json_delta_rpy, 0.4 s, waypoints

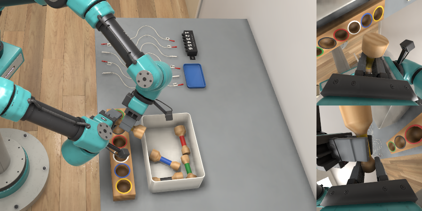R 666 -26 980, 13 92 -38, -13 -36 -92, 29. L 713 -29 975, -23 -59 -78, 7 -81 59, 17. Camera 919 -656 1980, -11 59 -80, 94 33 12

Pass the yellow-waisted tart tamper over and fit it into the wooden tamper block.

{"right": {"position": {"x": -0.3, "y": 0.2, "z": 0.4}, "rotation": {"roll": 0.1, "pitch": -0.1, "yaw": 0.0}, "grip": 0.19}, "left": {"rotation": {"roll": 0.0, "pitch": -0.1, "yaw": 0.0}, "grip": 0.43}}
